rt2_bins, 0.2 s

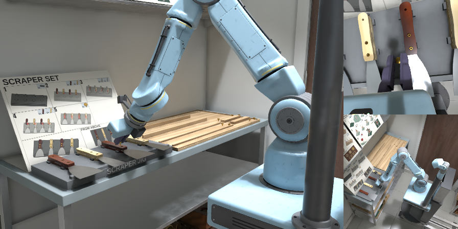R 533 172 76, 65 1 -76, 2 -100 1, 10. Base. Camera -248 843 363, 64 -74 -20, -76 -65 0

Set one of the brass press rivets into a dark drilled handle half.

0 128 165 128 130 114 126 255 128 128 128
